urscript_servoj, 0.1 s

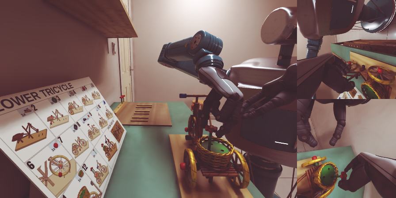R joints 135 36 -102 100 95 -53 -1, 610 -90 976, 29 -14 -95, 46 89 2, 18, tips 14 24 125, 15 70 125, 7 44 63. L joints 120 29 -82 104 121 -58 -98, 501 -38 989, 53 -53 -66, 83 49 27, 30, tips 15 -25 124, 21 -69 125, 4 -69 125. Torso joints 136. Base. Camera 923 10 1121, -69 -67 -25, -69 72 -1
servoj([2.3642, 0.6250, -1.7869, 1.7396, 1.6496, -0.9179, -0.0157]) # right
rq_move(208) # right
set_thumb([0.014, 0.024, 0.125]) # right
set_index([0.015, 0.070, 0.125]) # right
set_middle([0.007, 0.044, 0.063]) # right
servoj([2.0958, 0.5140, -1.4262, 1.8111, 2.1082, -1.0045, -1.7179]) # left
rq_move(176) # left
set_thumb([0.015, -0.025, 0.124]) # left
set_index([0.021, -0.069, 0.125]) # left
set_middle([0.004, -0.069, 0.125]) # left
set_torso([0.136])
set_base([0.000, 0.000, 0.0000])

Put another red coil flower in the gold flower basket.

rq_move(193) # right
set_thumb([0.015, 0.020, 0.125]) # right
set_index([0.015, 0.074, 0.125]) # right
set_middle([0.007, 0.042, 0.071]) # right
set_base([0.000, 0.000, 0.0002])
